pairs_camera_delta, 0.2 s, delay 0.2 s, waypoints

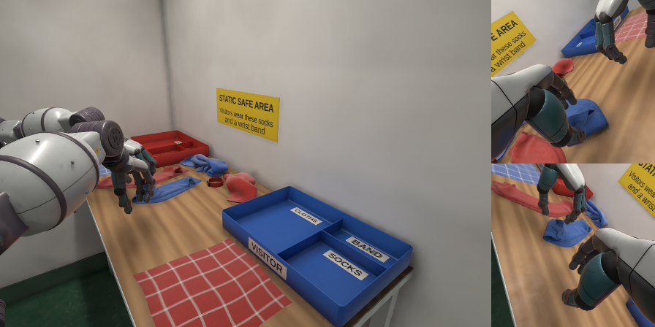R -323 111 781, -1 93 36, 24 -35 91, 44, tips 21 26 153, 30 90 155, 6 90 154. L -390 48 962, 18 92 34, -98 16 10, 51, tips 22 -23 153, 30 -93 155, 6 -95 155. Base. Camera 477, 1 -93 -36

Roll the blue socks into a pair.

R: position x=+0 y=+0 z=+0 rotation rx=+0.2 ry=+0.7 rz=+0.3 grip=+1 thumb thumb_x=+0 thumb_y=+0 thumb_z=+0 index index_x=+0 index_y=+0 index_z=+0 | L: position x=-2 y=+26 z=+10 rotation rx=-0.2 ry=+1.6 rz=-4.2 grip=-20 thumb thumb_x=+1 thumb_y=-16 thumb_z=-3 index index_x=+0 index_y=+11 index_z=-1 middle middle_x=+0 middle_y=+7 middle_z=-1 | base forward=+0 left=+0 turn_left=+0.0
